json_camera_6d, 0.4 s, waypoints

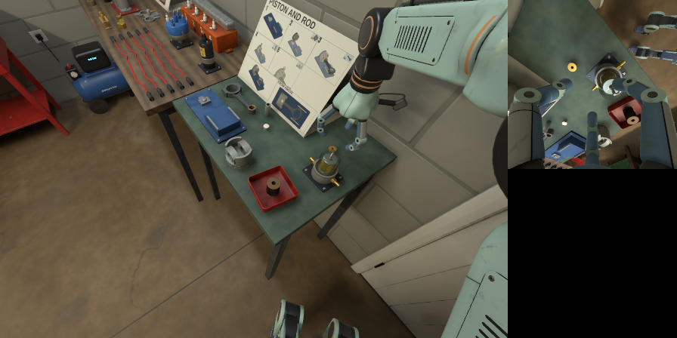R 228 -91 592, 0 56 83, -67 62 -41, 68, tips 0 -42 147, 37 21 147, -36 21 146. Base. Camera 580, 0 -56 -83
{"arm": {"position": [0.228, -0.091, 0.592], "rotation": [0.746, 0.552, -0.372, -0.666, 0.622, -0.413], "gripper": 0.068, "thumb": [0.000, -0.042, 0.147], "index": [0.037, 0.021, 0.147], "middle": [-0.036, 0.021, 0.146]}, "base": [0.000, 0.000, 0.000]}

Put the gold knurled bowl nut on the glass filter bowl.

{"arm": {"position": [0.253, -0.097, 0.671], "rotation": [0.811, 0.486, -0.324, -0.584, 0.677, -0.448], "gripper": 0.069, "thumb": [0.000, -0.042, 0.147], "index": [0.037, 0.022, 0.147], "middle": [-0.037, 0.021, 0.146]}, "base": [0.000, 0.000, 0.000]}
